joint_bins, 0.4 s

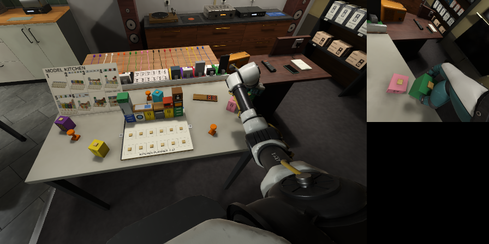R joints 34 34 63 -4 -83 62, 493 -611 144, 0 0 -100, 21 -98 0, 47, tips 15 16 124, 24 78 125, 7 78 125, -10 41 57, -22 41 51. Torso joints 443. Base. Head -24 50. Camera 61 -36 695, 58 -26 -77, -41 -91 0

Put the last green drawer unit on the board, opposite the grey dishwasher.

139 118 120 102 84 186 84 128 128 128 128 128 128 128 128 128 128 128 128 128 128 128 128 128 128 128 128 128
